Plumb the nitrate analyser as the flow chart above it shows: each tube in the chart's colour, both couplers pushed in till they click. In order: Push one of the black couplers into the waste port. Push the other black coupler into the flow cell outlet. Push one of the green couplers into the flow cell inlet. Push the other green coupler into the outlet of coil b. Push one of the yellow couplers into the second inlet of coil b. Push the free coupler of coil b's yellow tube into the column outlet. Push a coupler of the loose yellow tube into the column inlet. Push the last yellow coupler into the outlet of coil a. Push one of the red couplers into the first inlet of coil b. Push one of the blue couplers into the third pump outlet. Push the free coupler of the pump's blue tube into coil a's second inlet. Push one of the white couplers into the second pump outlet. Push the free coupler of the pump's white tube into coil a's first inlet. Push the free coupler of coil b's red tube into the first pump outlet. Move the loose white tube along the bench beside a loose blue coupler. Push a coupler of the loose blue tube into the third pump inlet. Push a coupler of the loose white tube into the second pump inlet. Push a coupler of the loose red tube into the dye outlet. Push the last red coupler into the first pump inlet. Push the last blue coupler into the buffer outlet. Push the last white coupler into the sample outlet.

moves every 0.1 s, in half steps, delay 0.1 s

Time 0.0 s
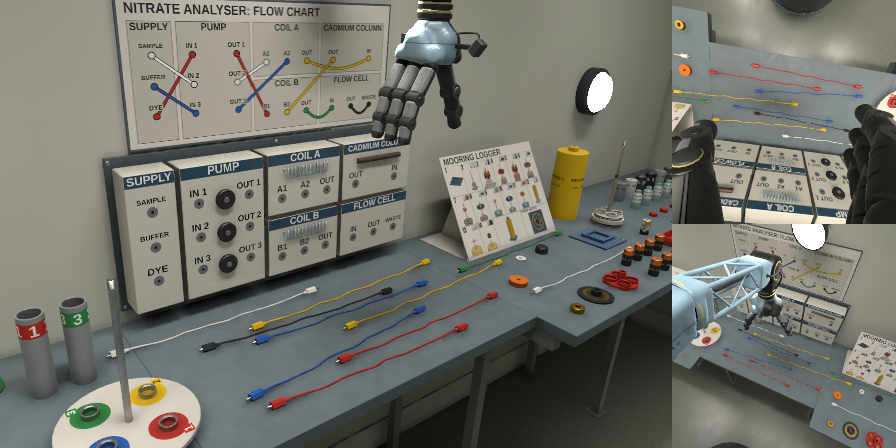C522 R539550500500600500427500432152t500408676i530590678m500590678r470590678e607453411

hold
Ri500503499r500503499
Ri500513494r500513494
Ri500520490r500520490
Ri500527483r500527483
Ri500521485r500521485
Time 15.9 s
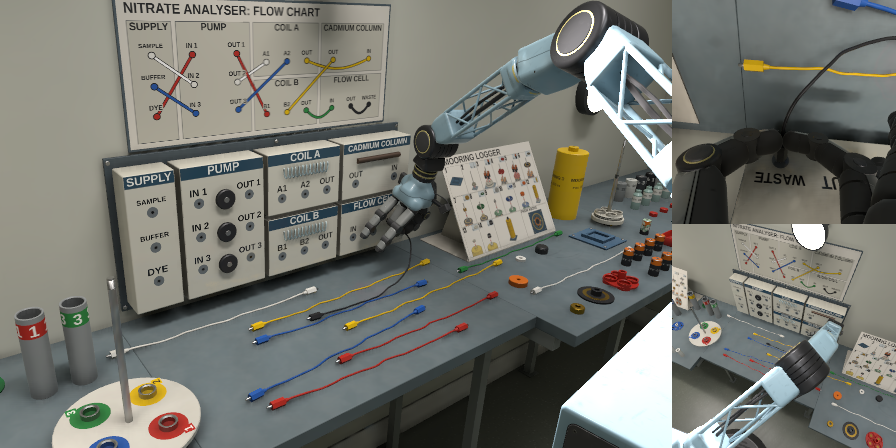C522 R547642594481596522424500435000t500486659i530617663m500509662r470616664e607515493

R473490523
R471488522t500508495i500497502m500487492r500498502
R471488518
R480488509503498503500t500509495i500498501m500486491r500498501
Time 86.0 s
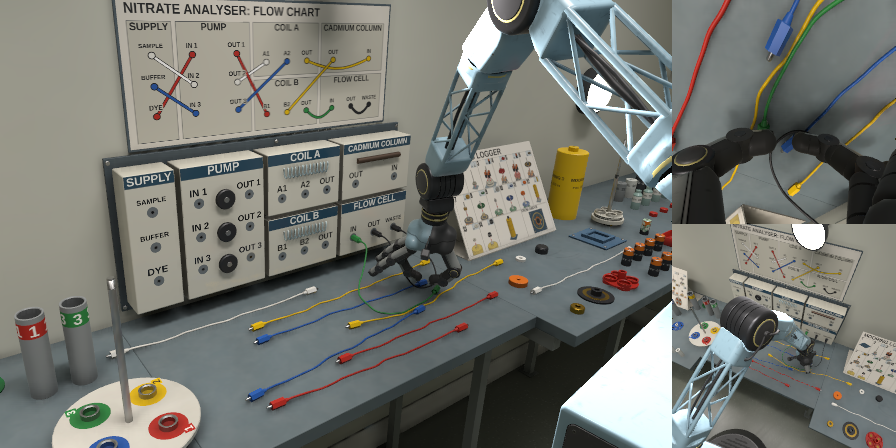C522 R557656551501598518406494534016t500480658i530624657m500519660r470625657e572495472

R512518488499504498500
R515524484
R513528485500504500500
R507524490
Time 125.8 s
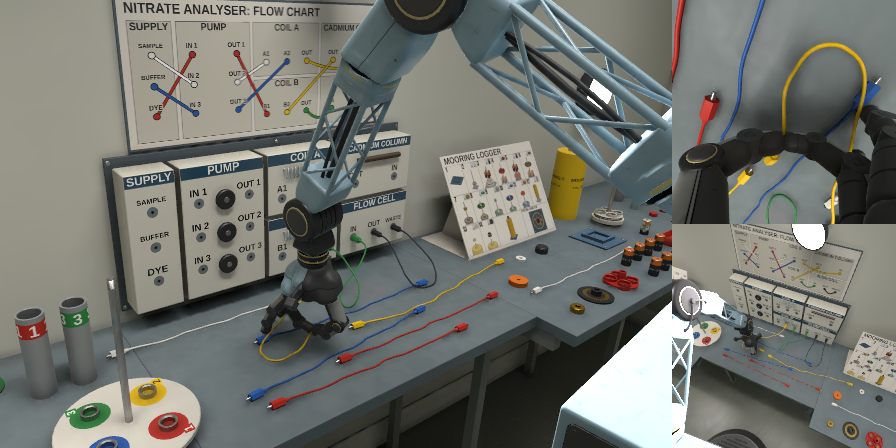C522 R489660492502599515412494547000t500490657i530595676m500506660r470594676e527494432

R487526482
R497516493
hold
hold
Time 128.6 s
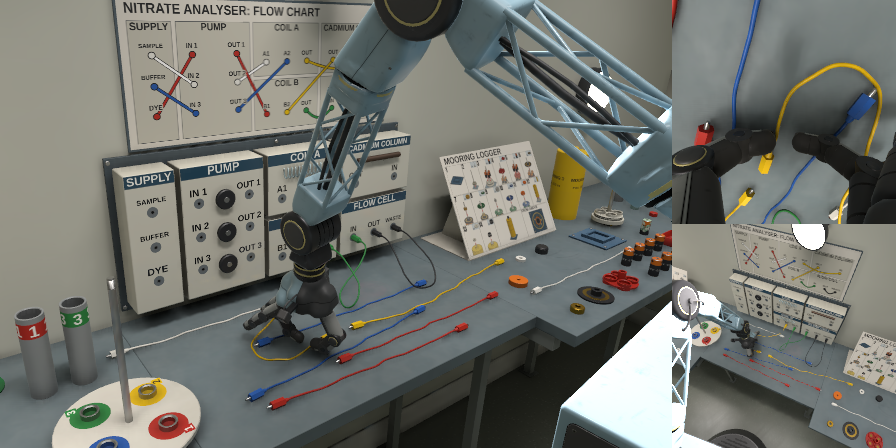C522 R488662490499599516414491550016t500479658i530625657m500519660r470624657e526495431

R502474504498518492500
R509460509501532493500
R517452518503542497500
R522456523503542497500
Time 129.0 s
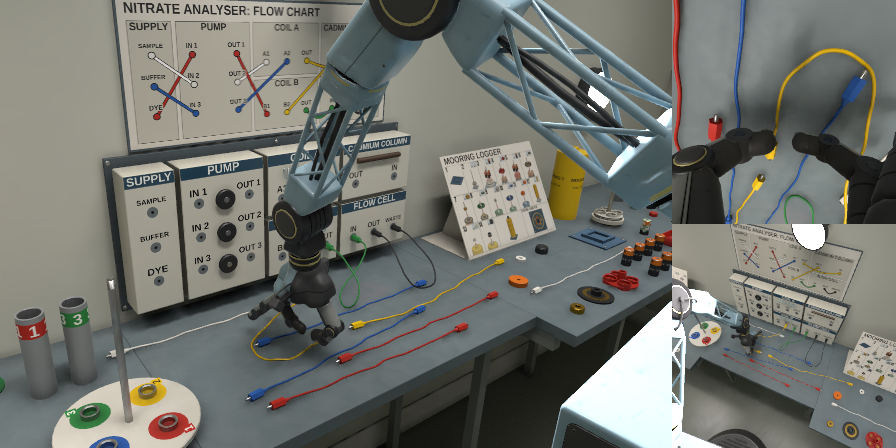C522 R489655492507599515424495565016t500479658i530625657m500519660r470624657e524493425

R518464520504528498500
R510474513502512499500
R504486505
hold
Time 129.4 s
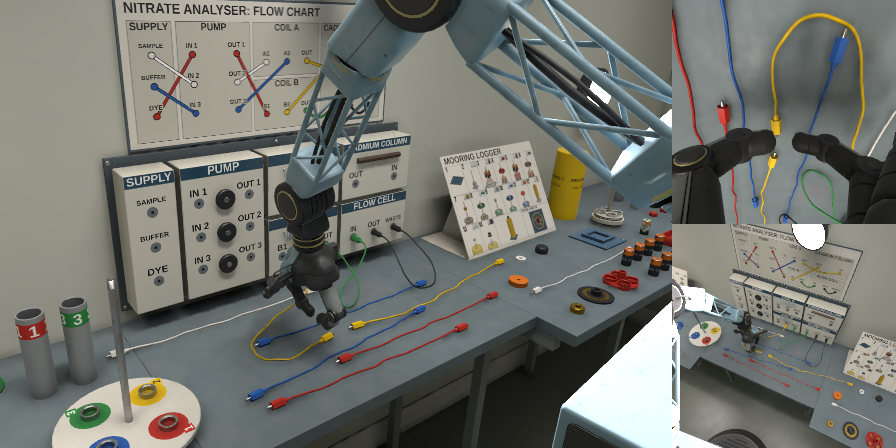C522 R492649495509598515434494575016t500479658i530625657m500519660r470624657e524491423

hold
hold
R501506497
R503516497500498500500
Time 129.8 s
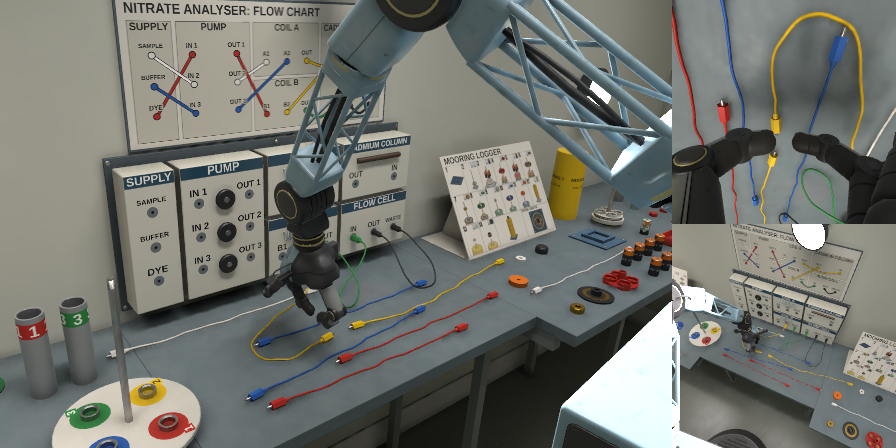C522 R492650494509598515434495575016t500479658i530625657m500519660r470624657e524491423

R506534493500496500500
R507546492500494500500
R507552492
R506550493500498500500
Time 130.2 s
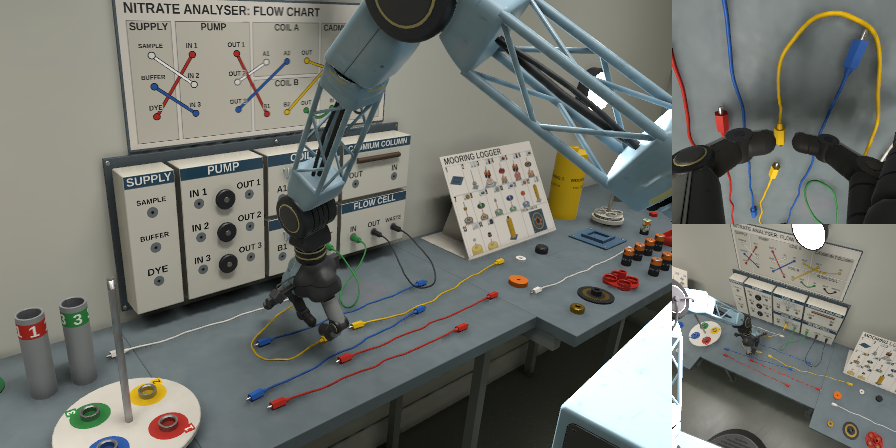C522 R493658493509598516431495573016t500479658i530625657m500519660r470624657e522496425

R505540496
R502526499
R500512500
hold
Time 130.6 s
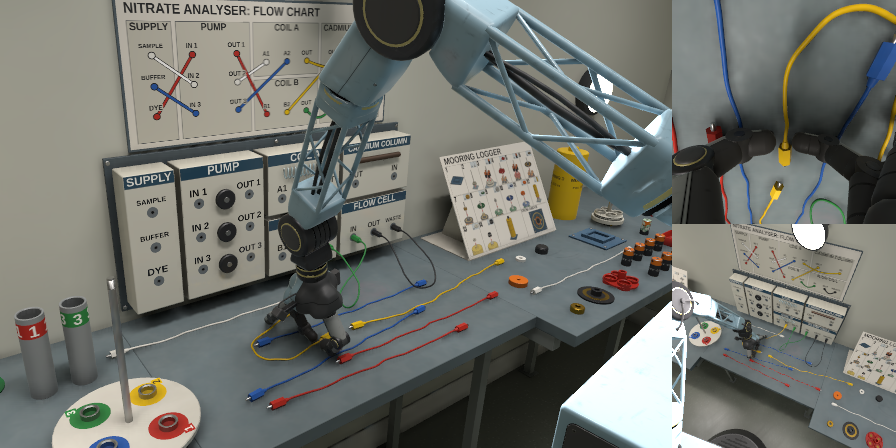C522 R494664492509598515431495572016t500479657i530625657m500519660r470624657e520500426

hold
Rt500500501
hold
Rt500501501m500498500
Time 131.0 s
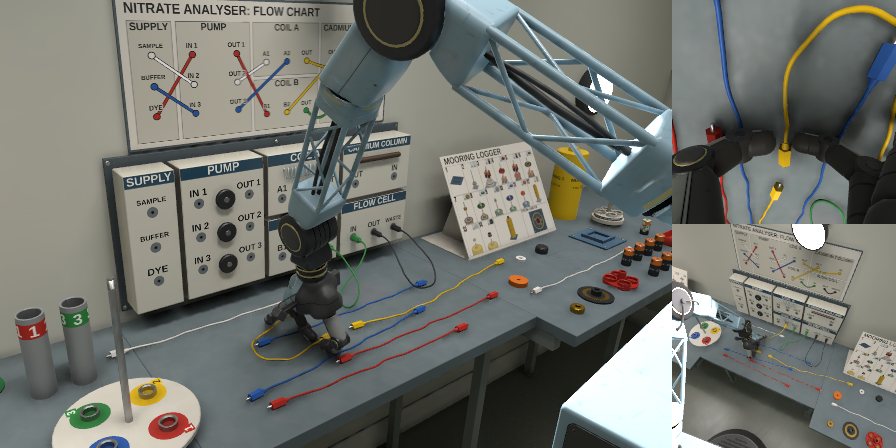C522 R494664492509598515431495572016t500480657i530625657m500519660r470624657e520500427

Rt500504501m500495500
hold
Rt500504500m500495500
Rt500503500m500495500
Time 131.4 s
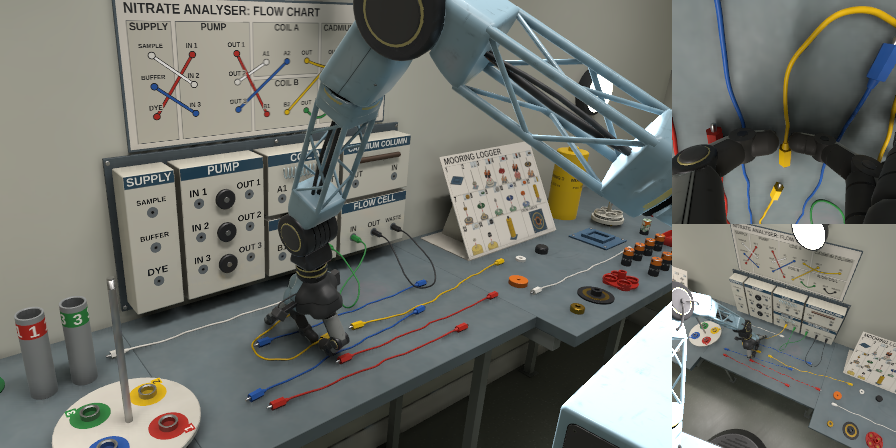C522 R494664492509598515431495572007t500483657i530625657m500514660r470624657e520500427

Rt500503500m500495500
Rt500503500m500495500
Rt500504501m500495500
Rm500498500
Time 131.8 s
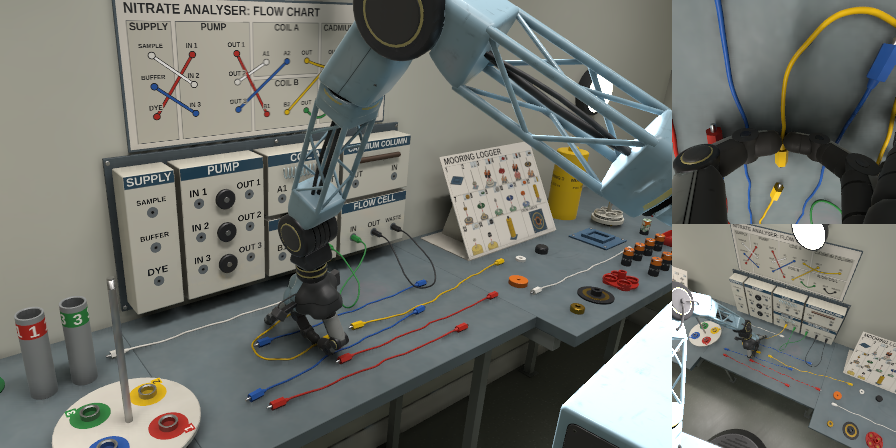C522 R494664492509598515431495572000t500486658i530625657m500509660r470624657e520500427

Rt500501499m500497498
Rt500502498i500498502m500494496r500497503
Ri500497503r500496504
R501498502t500503499m500494497r500495504
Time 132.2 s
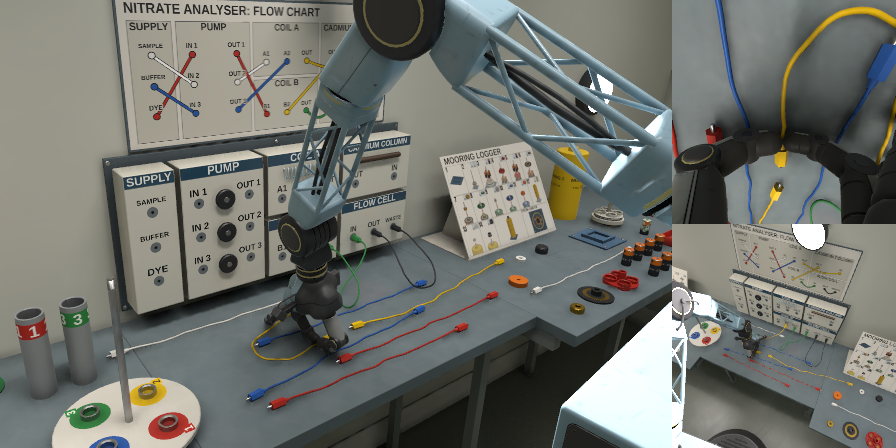C522 R494664492509598515431495572000t500486657i530623658m500509660r470623659e520500427

R501490502r500497502
R501480502i500499501
R500464500i500499501r500498501
R500456500i500498501r500497502
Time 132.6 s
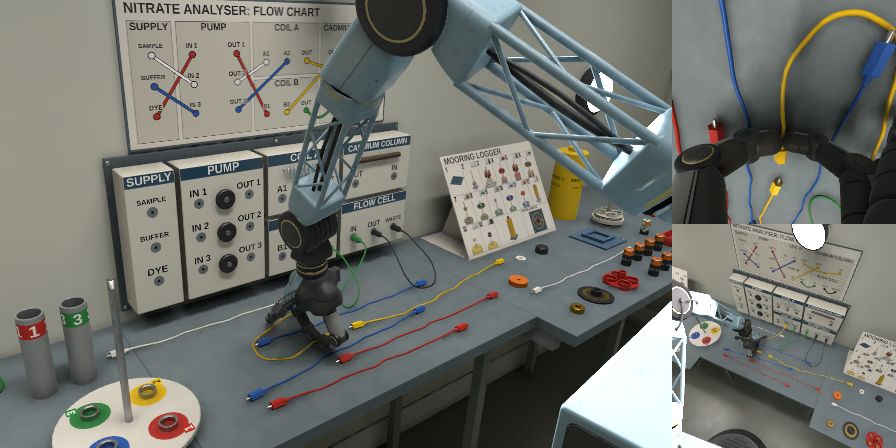C522 R494660493509598516431495572000t500486657i530621660m500508660r470619661e521497425

R500462500i500498501r500497503
R500476500i500499501
Ri500496503r500498502
hold
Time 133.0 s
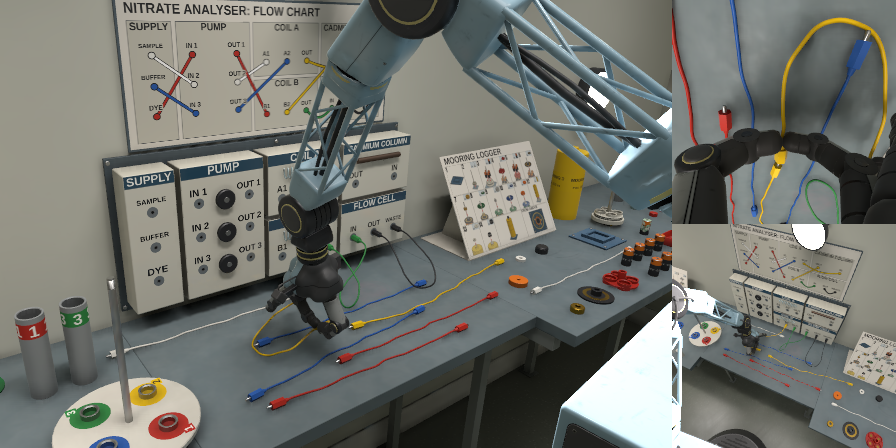C522 R494655493509598516431495572000t500486657i530619662m500508660r470616664e523493424

Ri500498501
Ri500499501
R503496501
R506486508
R515474522500496500500
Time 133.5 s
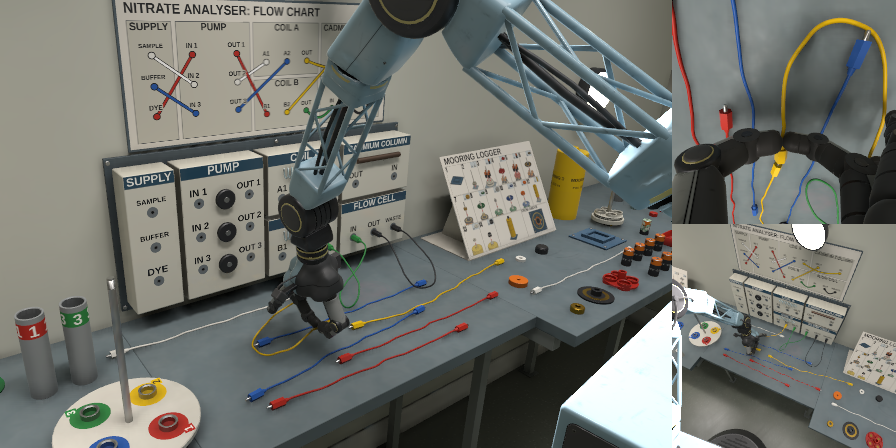C522 R494654493509598516431495572000t500486657i530615665m500508660r470616665e524492424

R526458543500486500500
R538446562500474500500i500500499
R545438574501458502500
R548436579501448502500i500501499
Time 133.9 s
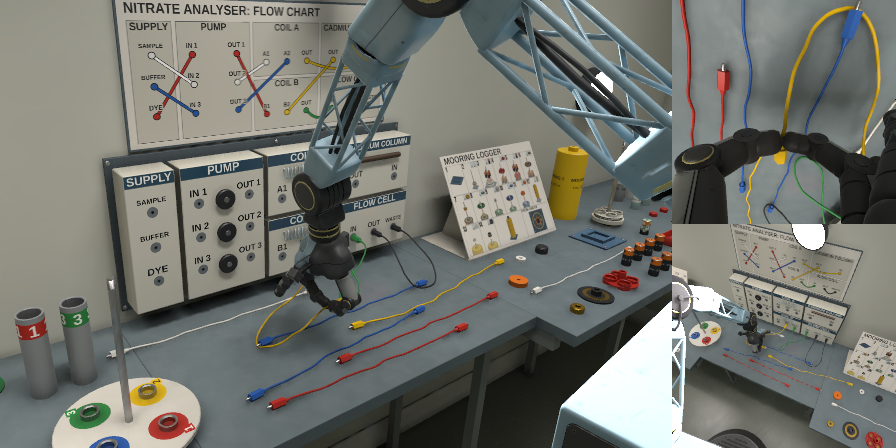C522 R501644504506598517419495559000t500486657i530614665m500508660r470616665e534485431

R547440577503442501500i500502499r500501499
R545444574503442501500
R542448567505442502500i500501499
R542448567507444501500r500501499
